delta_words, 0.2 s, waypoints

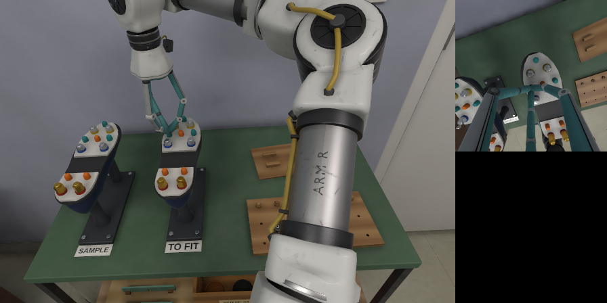R -170 403 537, 0 100 0, 69 1 -73, 0, tips 0 -7 199, 5 2 200, -4 2 199. Base. Camera 590, -4 67 74, 100 6 0

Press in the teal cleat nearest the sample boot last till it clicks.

R down 14 tipaway 0t500505499i492497497m505497498 B500500500
